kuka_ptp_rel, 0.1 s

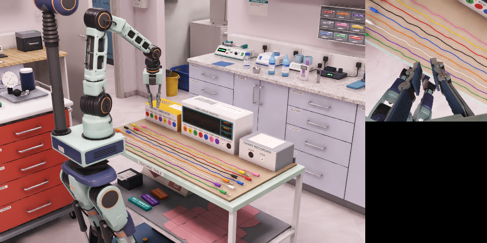R joints -20 2 -17 126 9 46 -47, 405 54 283, 12 12 -99, 69 -72 0, 22. Torso joints 431. Base. Camera -983 -1633 1036, 64 68 -36, 73 -69 0

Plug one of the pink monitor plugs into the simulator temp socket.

PTP_REL {A1 0.05, A2 3.23, A3 1.89, A4 -1.33, A5 3.35, A6 -2.00, A7 -5.64}
